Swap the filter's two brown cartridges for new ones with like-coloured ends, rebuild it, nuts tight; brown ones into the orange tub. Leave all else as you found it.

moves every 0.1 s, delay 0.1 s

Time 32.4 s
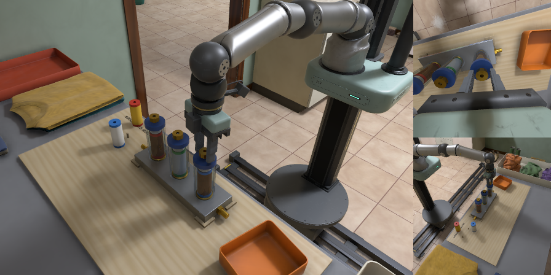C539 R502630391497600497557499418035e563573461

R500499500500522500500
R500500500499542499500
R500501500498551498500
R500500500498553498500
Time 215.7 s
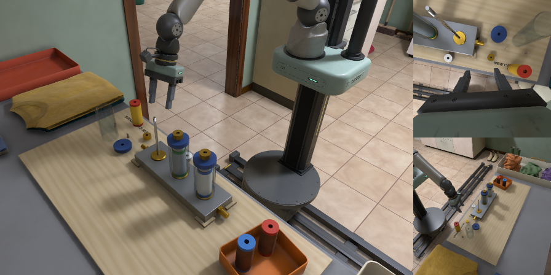C539 R462640464485595474414500550053e528539531

R472500519503500499500
R477500515502500499500
R477503515502501499500
R478507514
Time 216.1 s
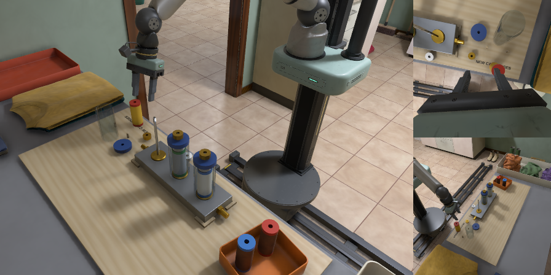C539 R449640472487596477414500550053e523545533

R480511512
R487509508
hold
hold
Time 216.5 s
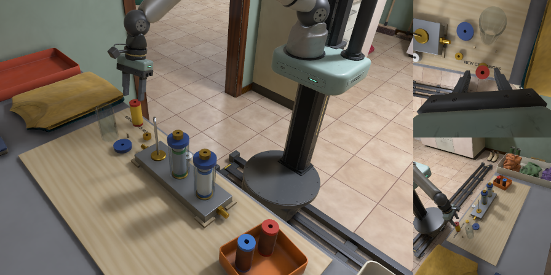C539 R442644476487597478414500551053e519550534

hold
R501511500
R501520500
R501520500
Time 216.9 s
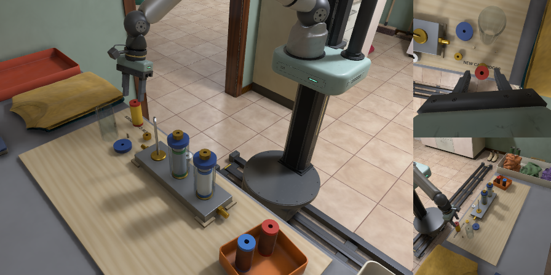C539 R443647476487597478414500551053e519552533

R500513500
R500508500
R500506500
R500504500
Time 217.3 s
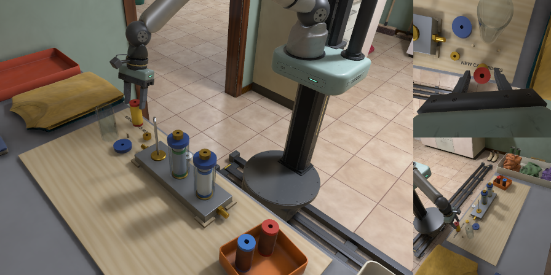C539 R443653476487597478414500551053e518554533

hold
hold
R500500500500500500474
hold
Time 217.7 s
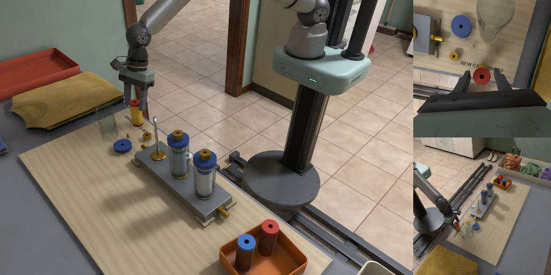C539 R443653476487597478414500551039e517554533

hold
hold
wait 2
R502486498
R503472494
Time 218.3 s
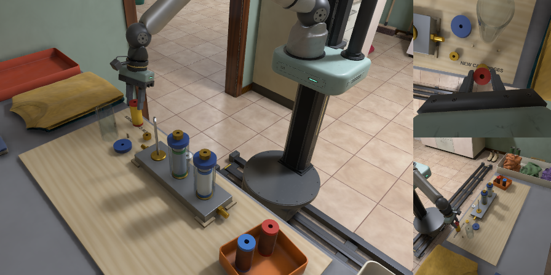C539 R443653476487597478414500551036e518553533

R507462485
R511461477
R514462471
R516466468
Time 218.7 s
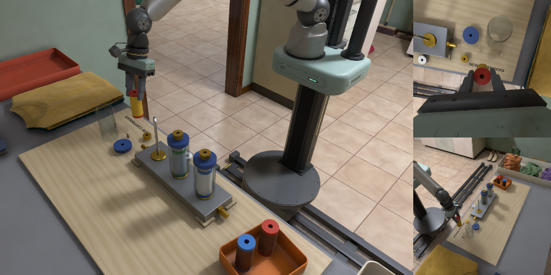C539 R446637469487597478414500551036e524545529

R517469464
R517470462
R518472463
R518472463
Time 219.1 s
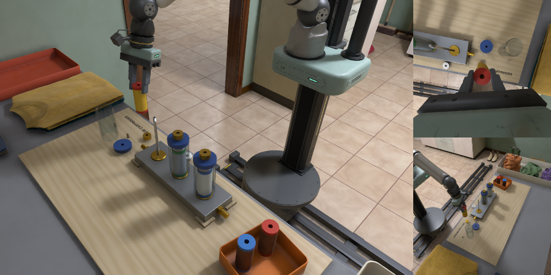C539 R454623453487597478414500551036e530542521

R518471462
R518473462
R517476464
R516480466
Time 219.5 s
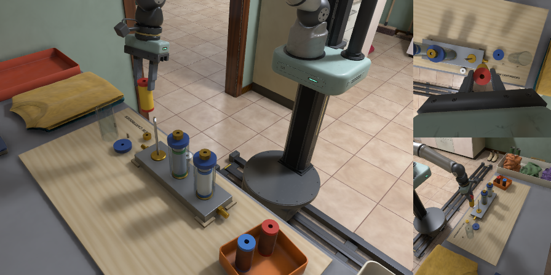C539 R462611437487597478414500551036e534543511

R513492473
R509504483
R504505492
hold
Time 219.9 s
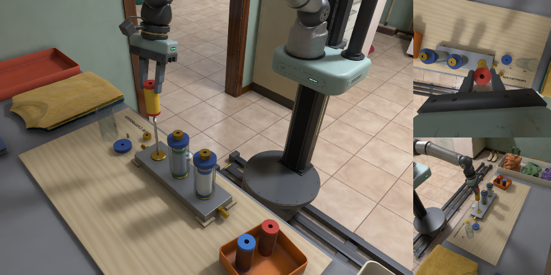C539 R467609427487597478414500551036e536546506

hold
hold
R499502500
R499505500
R500506500
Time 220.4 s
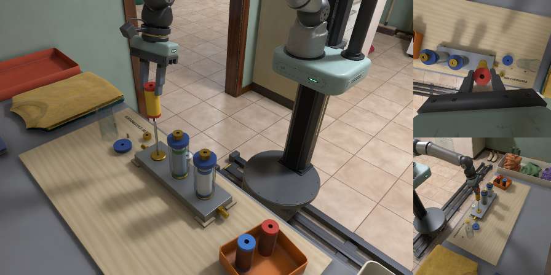C539 R467610426487597478414500551036e536546506

R500505500
R500505500
R500506500
hold
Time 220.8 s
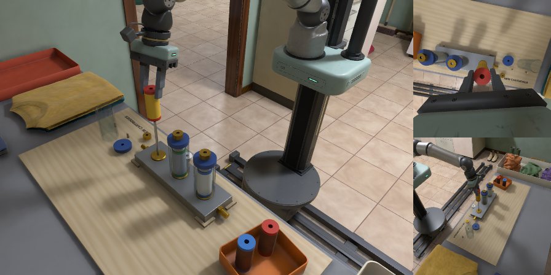C539 R467611426487597478414500551036e536547506

hold
hold
R500516500
R500530500e494506503
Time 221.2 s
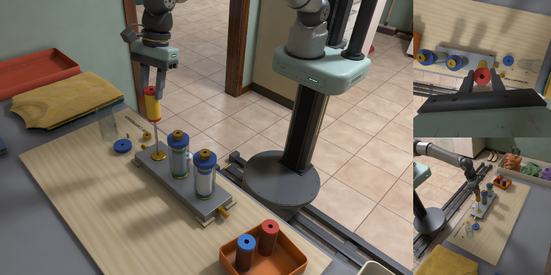C539 R467613426487597478414500551036e535547506

R500538500
R500540500
R500542500
R500542500
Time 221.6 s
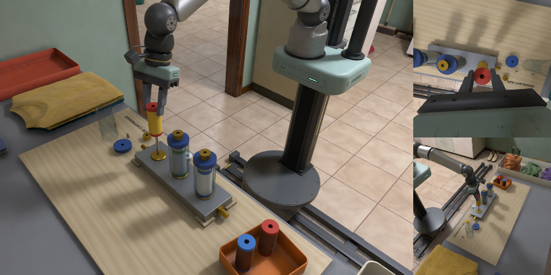C539 R467628426487597478414500551036e533551506

R500541501
R500539501
R500533500
R500524500
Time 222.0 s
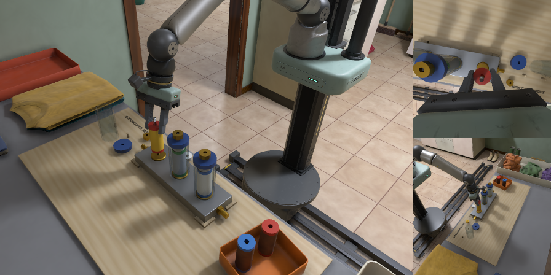C539 R467643426487597478414500551036e531556504

R500514501
hold
hold
R500504501500500500517
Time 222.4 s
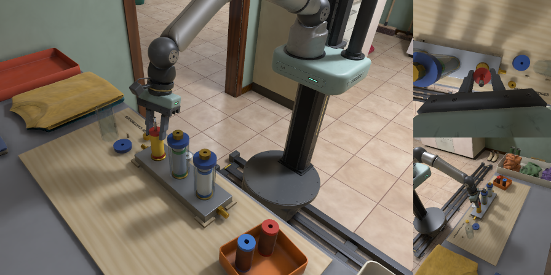C539 R467644426486597478414500551036e530557504

R500502501
R499499500
R500495500
R500485500
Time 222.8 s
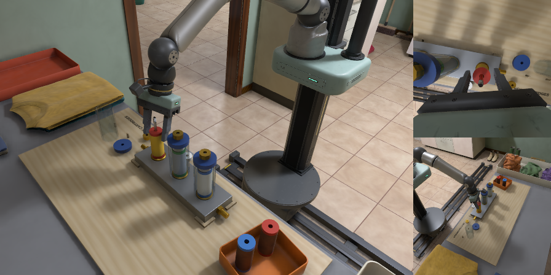C539 R467644427486597478414500551053e530556504

R500472500
R500462500500502499500
R501462500501505498500
R507477502502508498500
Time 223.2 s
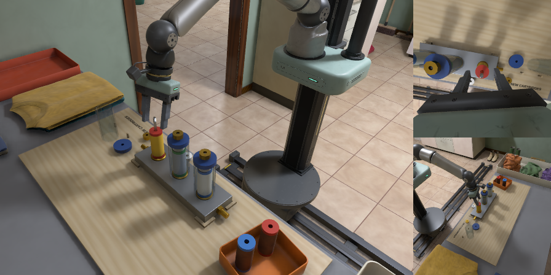C539 R467630427487597479416501554053e533551505

R516498505502510498500
R524518506502511498500
R529532508502511498494
R529539508502511498500
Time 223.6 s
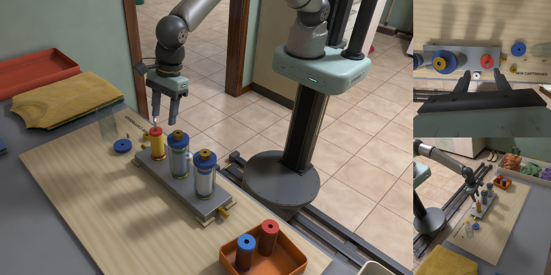C539 R477635429487598484426501567048e538545504

R527541508502511499500
R523544507502509499500
R518545505502506499500
R510542503501503499500
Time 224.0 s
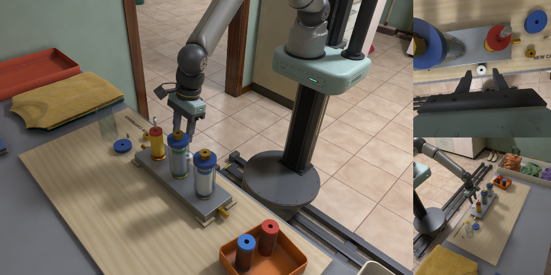C539 R488657433487598489436500577047e541547499

R505534502
R502519501
hold
hold
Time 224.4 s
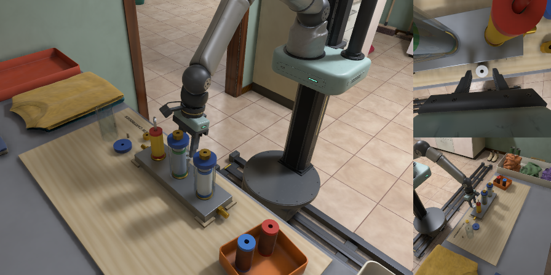C539 R488664433487598489436500577047e540551497

hold
R500509499
R500517499
R500516499
R500507500
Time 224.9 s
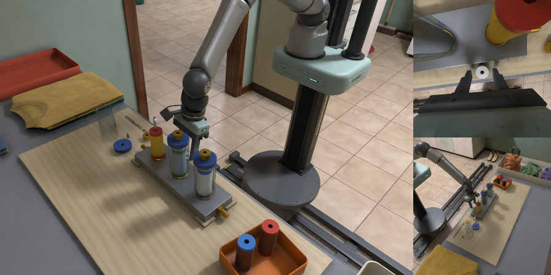C539 R488669433487598489436500577047e539555496

R500503501
hold
hold
R500500500500501500475
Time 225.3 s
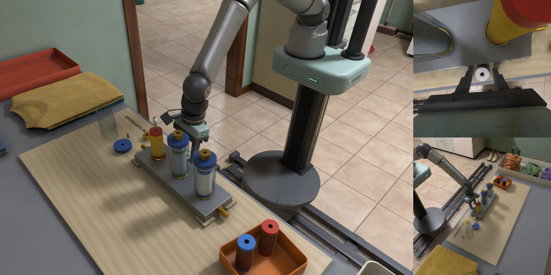C539 R488670433487598489436500577047e539555496

hold
hold
hold
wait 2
R500484500
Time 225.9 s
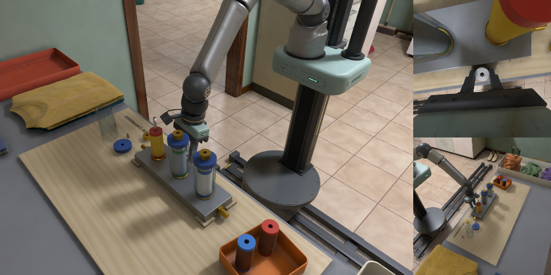C539 R488670433487598489437500577031e539555495

R499467500
R498454500
R496449498
R491447497
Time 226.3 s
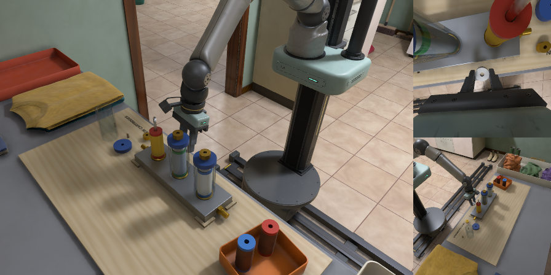C539 R488655433487598489437500577031e542545500

R486448496
R478452494
R472455492
R468463491
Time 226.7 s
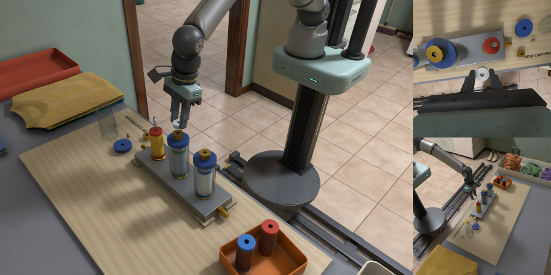C539 R480632430487598489437500577031e541543502

R469473491
R476491493
R485507496500500501500
R493509498
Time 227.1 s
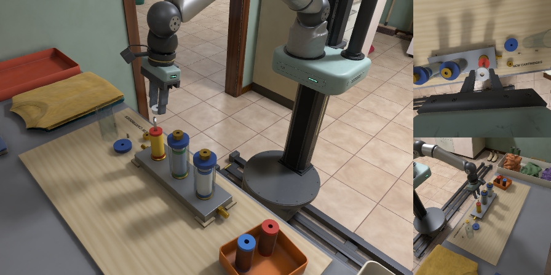C539 R469624427487599489437500577031e537553499

hold
hold
R500501500
hold
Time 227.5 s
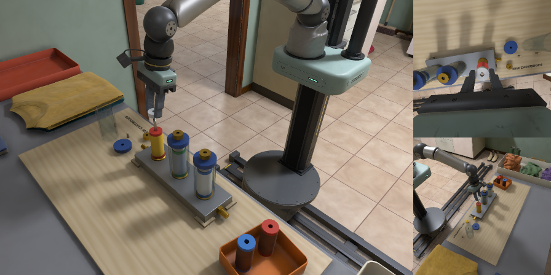C539 R468625427486598489436500577031e536554499

hold
R500502500
R500504500
R500505500
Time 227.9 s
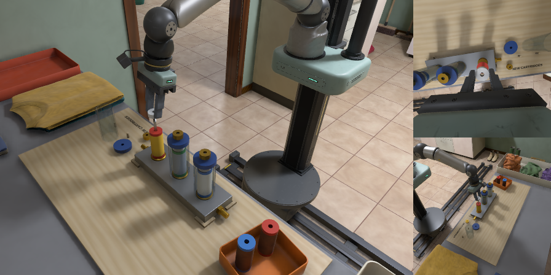C539 R467626427486598489436500577031e536554499

R500506501
R500506501
R499505500
hold
